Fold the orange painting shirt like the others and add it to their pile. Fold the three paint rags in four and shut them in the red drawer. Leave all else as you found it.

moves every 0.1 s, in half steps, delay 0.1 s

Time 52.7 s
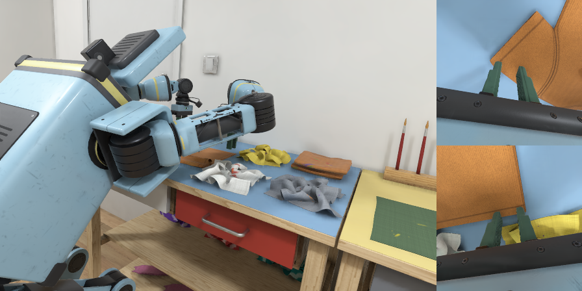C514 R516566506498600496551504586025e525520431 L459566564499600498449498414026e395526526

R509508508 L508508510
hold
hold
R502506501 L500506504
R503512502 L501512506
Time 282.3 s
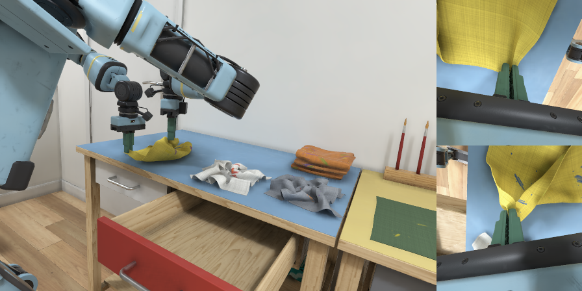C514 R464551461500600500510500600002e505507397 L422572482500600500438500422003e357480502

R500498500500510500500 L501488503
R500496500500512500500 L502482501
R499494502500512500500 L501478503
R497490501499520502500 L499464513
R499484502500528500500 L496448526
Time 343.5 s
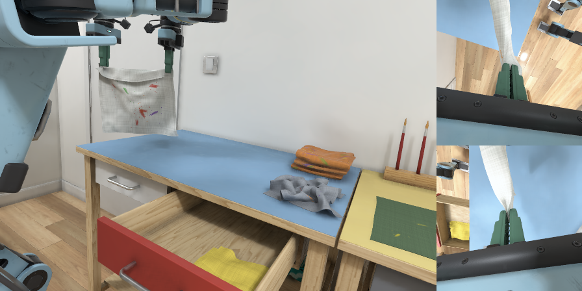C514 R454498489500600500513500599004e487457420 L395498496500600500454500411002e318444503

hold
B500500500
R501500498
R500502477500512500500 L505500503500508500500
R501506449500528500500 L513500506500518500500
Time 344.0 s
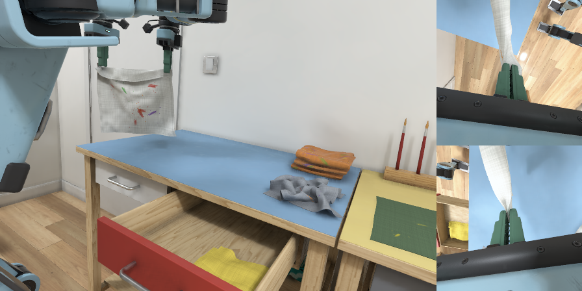C514 R453498488500600500513500599004e487457421 L394498496500600500454500411002e317444502

R504508432500534500500 L520500505500522500500
R505510430500536500500 L522500506500524500500
R502510431499536502500 L519500507501524498500
R501508433499536502500e539498456 L518500509501524498500
R500508434500536500500e535498458 L525504506500526500500
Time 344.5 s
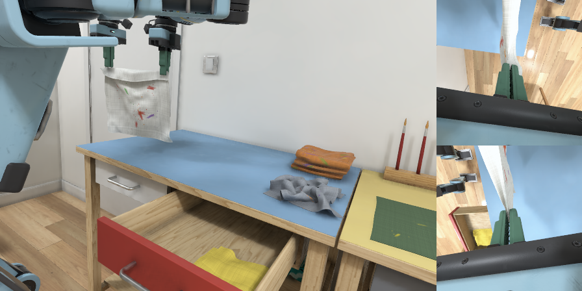C514 R454501471500600500544500590004e498458411 L399498498500600500436500423002e321445503

R501510437500534500500e531500461 L534510502500526500500
R500514439497534501500e526502465 L539514501502526501500
R499512441497534501500e525500464 L543510503502526501500
R499514441498534499500e521498466 L540514504500528500500
R501514442498532499500 L538516502500526500500
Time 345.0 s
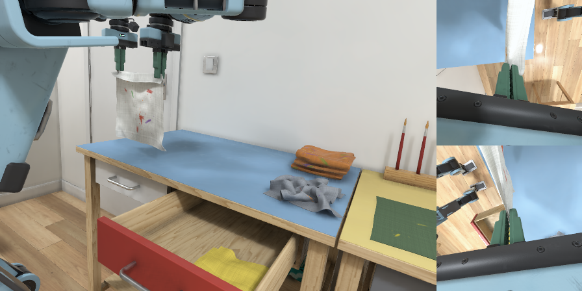C514 R453504454499600501571500571004e507458401 L409501499500600500419500442002e331446505

R502518462498522499500 L527520505502518501500
R507528485 L514526508
R510530499 L504530512
R512530503 L503530514
R520530510 L510528518503498499500e509506501
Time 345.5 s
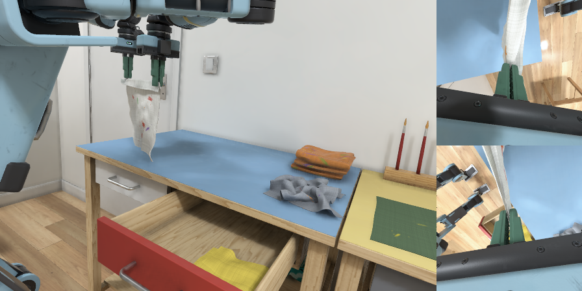C514 R454510449499600501579500561004e510460396 L415507499500600499413500452002e338449506

R528530515499500497500 L520528524504498498500
R533528518500500496500 L524526529507498497500
R535528519501500494500 L526528530
R534528521 L526528530506498499500
R534526521501500494500 L526526530507498497500
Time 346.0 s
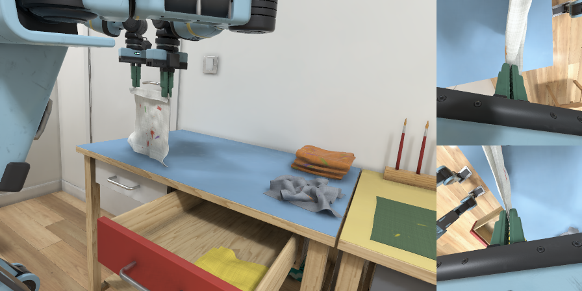C514 R461517454502600503579497561004e511465395 L422515504503600501413503451002e343452506

R537532523502500492500 L529532532508498495500
R543540526502500492500 L535538535506498494500
R548544529502500492500 L537542539507498493500e529520499
R549544530504500490500e501512503 L539542540509498494500
R548544529504500490500 L540542539509498494500
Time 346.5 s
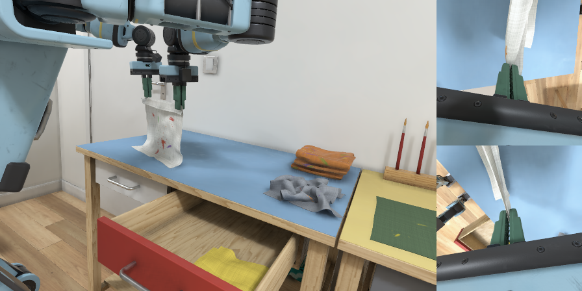C514 R471527462507600507579490560004e511469395 L432524512509599505413510451002e350458506

R547542531504500490500 L539542540509498494500
R547542531506500490500 L539542540510498492500
R548544532507500488500 L540544541511500490500
R549546530507500485500 L540544541511498490500e531526491
R549546530507500485500 L540544541512498488500e530526490
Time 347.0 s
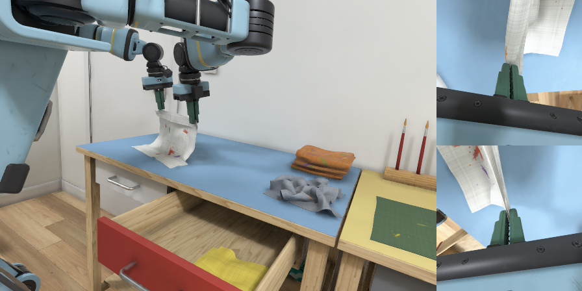C514 R482539471515598513578480559004e511474396 L444536521516598511414520453002e359466505

R549546530507500488500 L540544541512498488500e530530490
R548544532507500488500 L537546539511498490500e531534488
R535530519504500490500 L524528529509498494500
R517510506501500494500 L508508517
hold
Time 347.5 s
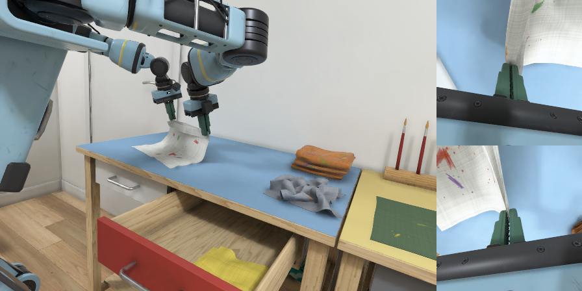C514 R492548478523595519576470558004e509479399 L454546529524595518416530454002e367474502

hold
hold
hold
hold
R506502499498500499500 L494498506
